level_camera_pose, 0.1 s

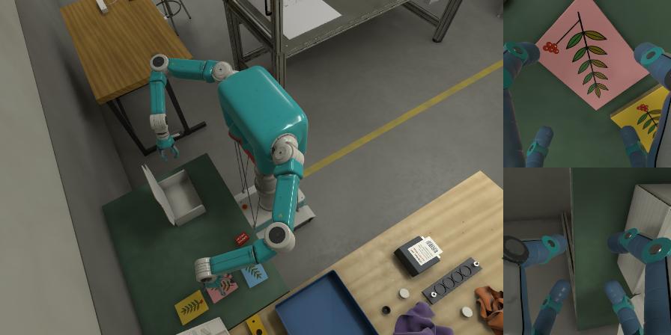R -539 1278 861, -4 97 -26, -25 -26 -93, 50, tips 0 -31 123, 32 0 123, 0 32 123, -31 0 123. L -265 1318 248, 1 100 0, 56 -1 -83, 100, tips 0 57 123, 57 0 123, 0 -57 123, -56 0 123. Base. Camera 1396, -8 86 51, 100 9 0
R365820465496597474475474407050t500500500i500500500m500500500r500500500 L434829312501600500556499417100t500500500i500500500m500500500r500500500 B500500500

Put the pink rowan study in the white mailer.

Rt500501500 L434830312501600500556499417107t500504500i508500500m500496500r493500500
